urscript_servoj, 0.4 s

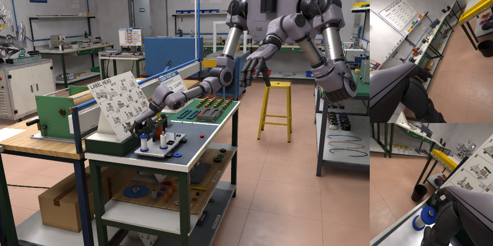R joints 20 -3 61 -26 -52 50, 592 -292 891, 3 8 -100, 79 -61 -2, 30, tips 15 15 109, 24 77 110, 5 44 73, -11 40 65, -27 38 59. L joints 14 27 138 -160 104 -172, 438 231 1196, 13 16 -98, -99 11 -12, 96, tips 15 12 123, 26 -105 124, 5 -106 125, -16 -106 122, -40 -102 103. Torso joints 627. Base. Camera 1345 1000 1424, -58 -76 -30, -79 62 -2
servoj([0.3535, -0.0496, 1.0670, -0.4623, -0.9140, 0.8794]) # right
rq_move(174) # right
set_thumb([0.015, 0.015, 0.109]) # right
set_index([0.024, 0.077, 0.110]) # right
set_middle([0.005, 0.044, 0.073]) # right
set_ring([-0.011, 0.040, 0.065]) # right
set_little([-0.027, 0.038, 0.059]) # right
servoj([0.2422, 0.4649, 2.4031, -2.7978, 1.8183, -2.9932]) # left
rq_move(0) # left
set_thumb([0.015, 0.012, 0.123]) # left
set_index([0.026, -0.105, 0.124]) # left
set_middle([0.005, -0.106, 0.125]) # left
set_ring([-0.016, -0.106, 0.122]) # left
set_little([-0.040, -0.102, 0.103]) # left
set_torso([0.627])
set_base([0.000, 0.000, 0.0000])

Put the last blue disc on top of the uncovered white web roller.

servoj([0.3455, -0.0528, 1.1469, -0.4435, -0.9789, 0.8419]) # right
set_thumb([0.016, 0.015, 0.109]) # right
set_index([0.023, 0.077, 0.109]) # right
set_middle([0.005, 0.044, 0.074]) # right
set_ring([-0.011, 0.040, 0.066]) # right
set_base([0.000, 0.000, 0.0003])
